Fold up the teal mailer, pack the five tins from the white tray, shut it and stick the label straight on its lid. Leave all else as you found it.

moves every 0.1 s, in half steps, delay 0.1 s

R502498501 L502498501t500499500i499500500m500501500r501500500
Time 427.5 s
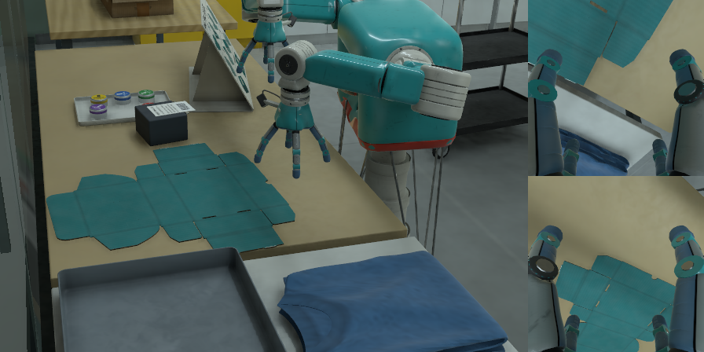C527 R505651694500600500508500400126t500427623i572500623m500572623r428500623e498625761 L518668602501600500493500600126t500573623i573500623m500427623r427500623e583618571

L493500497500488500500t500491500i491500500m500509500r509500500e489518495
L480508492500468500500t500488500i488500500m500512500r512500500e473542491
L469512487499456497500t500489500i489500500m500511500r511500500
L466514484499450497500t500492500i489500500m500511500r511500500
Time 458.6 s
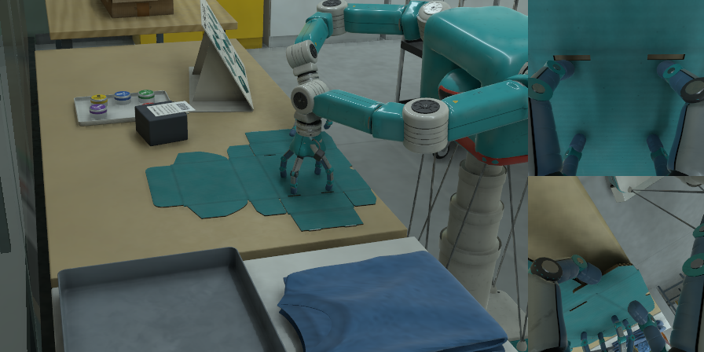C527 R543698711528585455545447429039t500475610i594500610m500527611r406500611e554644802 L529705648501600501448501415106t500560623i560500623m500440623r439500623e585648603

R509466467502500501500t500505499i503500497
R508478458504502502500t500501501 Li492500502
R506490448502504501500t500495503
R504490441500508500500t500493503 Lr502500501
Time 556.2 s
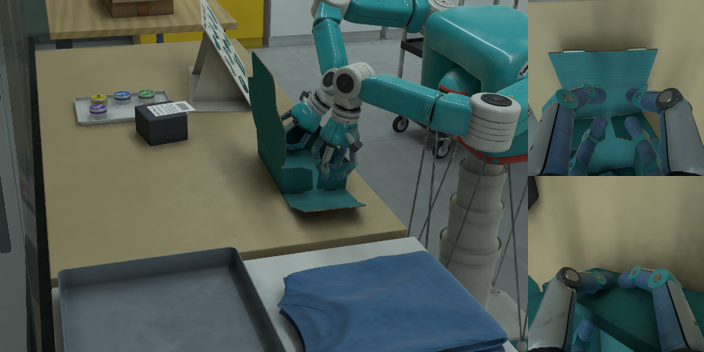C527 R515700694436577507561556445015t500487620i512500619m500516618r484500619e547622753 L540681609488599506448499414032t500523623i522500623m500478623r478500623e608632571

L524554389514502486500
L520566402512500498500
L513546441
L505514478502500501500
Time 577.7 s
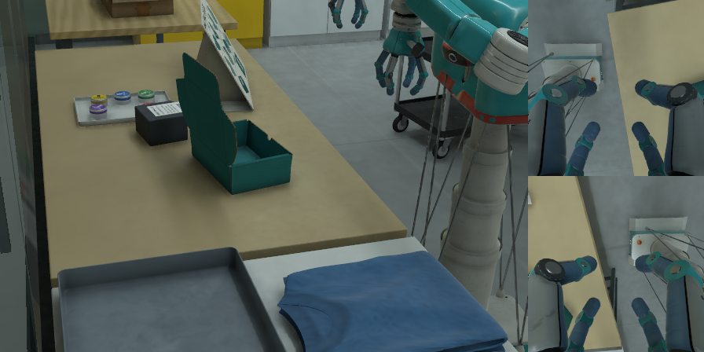C527 R561635756499600501577501436055t500465623i535500623m500534623r466500623e581590823 L573635627500600500437499423056t500535623i535500623m500465623r465500623e609600565

R502496501 B501492427
B501490429
B500488434
L502496501 B500485442
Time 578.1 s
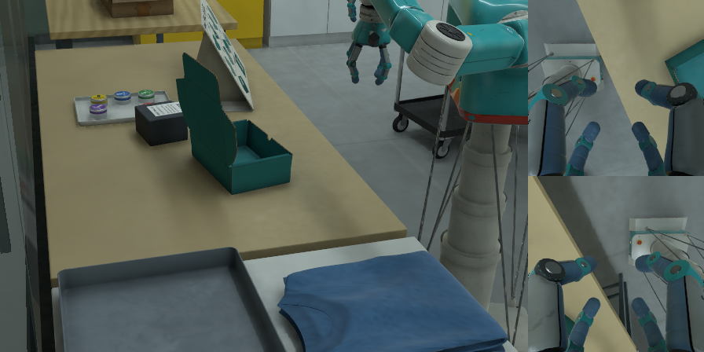C527 R574635772499600501561501421055t500465623i535500623m500534623r466500623e608590833 L558636644500600500422499438056t500535623i535500623m500465623r465500623e581600576

B501483449
B502482460
B503480473
L501498498 B504479490
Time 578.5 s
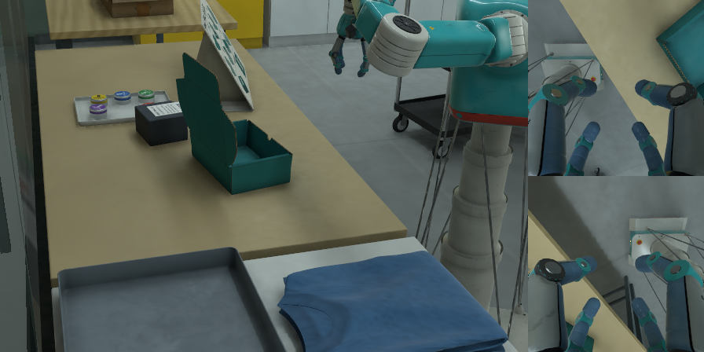C527 R585635781499600501550501413055t500466623i535500623m500534623r466500623e628590837 L552635656500600500414499449056t500535623i535500623m500465623r465500623e563600586

R499496497 B511478501
L503496497 B522478505
B534479517
L491500501 B544480521
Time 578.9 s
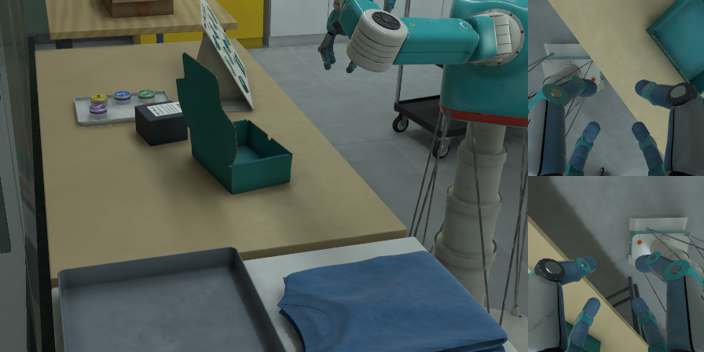C527 R583635785499600501546501411055t500466623i535500623m500534623r466500623e631590839 L545635661499600500412499453056t500535623i535500623m500465623r465500623e553600592

B554481522
B561482523
B564483523
R498498499 B565484523
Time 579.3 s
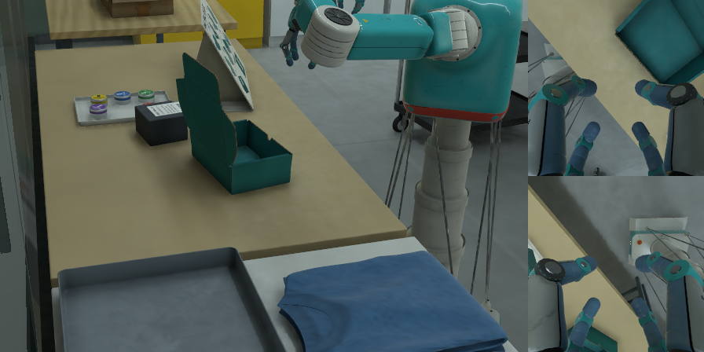C527 R560635792499600501546501411055t500465623i535500623m500534623r466500623e611590845 L522635668499600500412499453056t500535623i535500623m500465623r465500623e532600598

B564485524
B560486524
B553487524
B543488525
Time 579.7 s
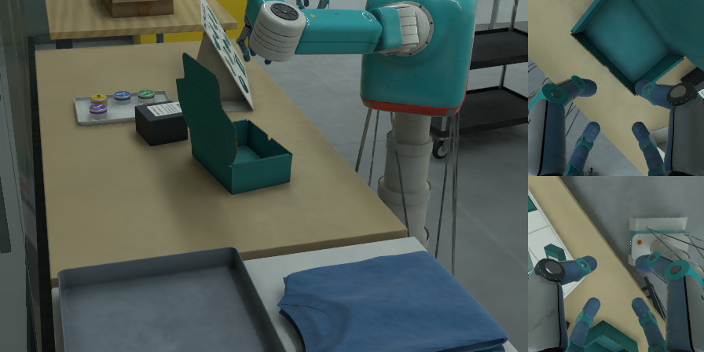C527 R536635799500600501546501411055t500465623i535500623m500534623r466500623e586590852 L498636675500600500412500453056t500535623i535500623m500465623r465500623e508600605

B532488525
L508496497 B519488525
B509488527
B504489524
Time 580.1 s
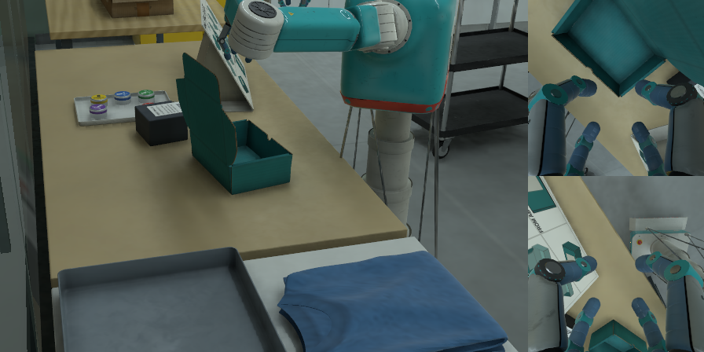C527 R524635801500600500549501413055t500465623i535500623m500534623r466500623e572590856 L489636676500600499413500450056t500535623i535500623m500465623r465500623e498600608

B502490521
B502491526
B503492533
B503492542
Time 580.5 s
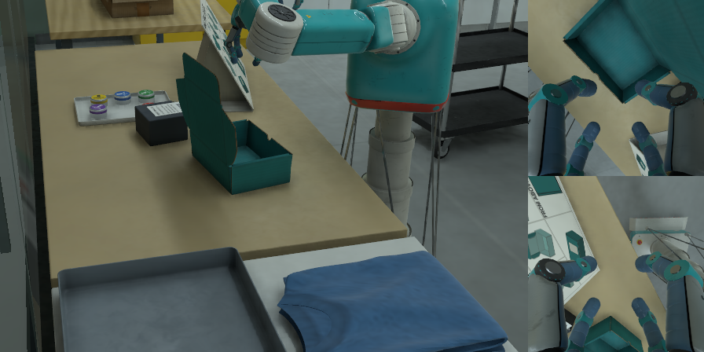C527 R519635796499600501555501416055t500465623i535500623m500534623r466500623e562590855 L493635669499600500417499444056t500535623i535500623m500465623r465500623e506600602

R501496498 B502494550
R501496498 L501496498 B502495555
B502497560
R498498499500498500500 B503498567
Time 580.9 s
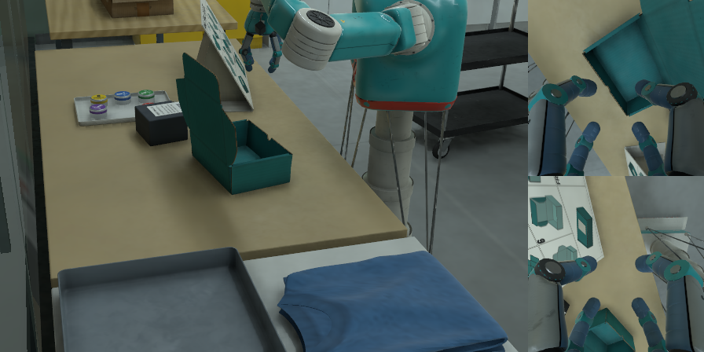C527 R508635786499600501567501426055t500465623i535500623m500534623r466500623e543590851 L502635656499600500426499432056t500535623i535500623m500465623r465500623e523600592

L501498498 B503500574
B503502578
B502504581
B502506581
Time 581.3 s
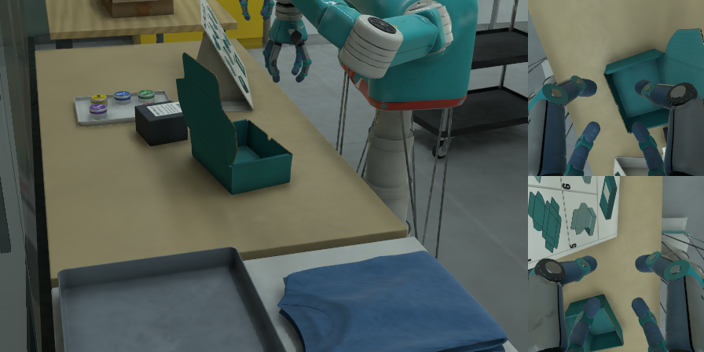C527 R494635768499600500582501442055t500465623i535500623m500534623r466500623e516591840 L517635640500600500443499418056t500535623i535500623m500465623r465500623e550600583

B502509582
L501498498 B502512581
R501498498 B501514580
B501517575
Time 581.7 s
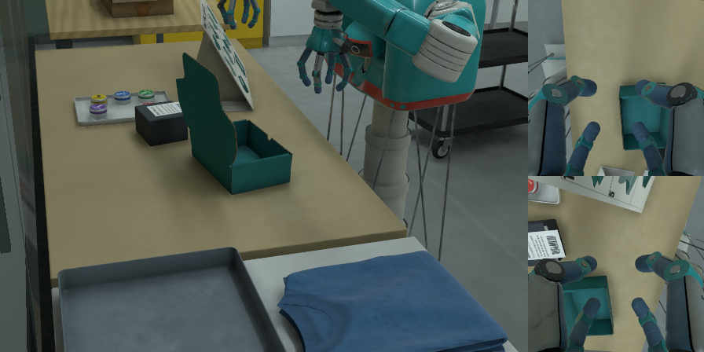C527 R484635744499600500594501465055t500465623i535500623m500534623r466500623e487591820 L537636626500600499465499406056t500535623i535500623m500465623r465500623e584600579

B501520571
B501522569
B501524565
R501496503 B502526564
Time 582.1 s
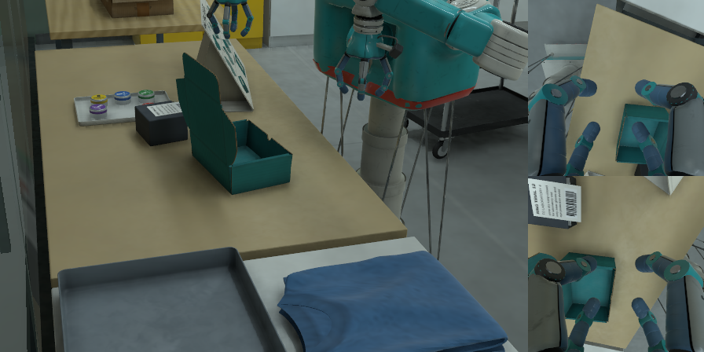C527 R480635724499600500599501485055t500465623i535500623m500534623r466500623e466591796 L556636619500600500485500401056t500535623i535500623m500465623r465500623e613600583

B503528561
B504530551
B505532540
L499496502 B505533528
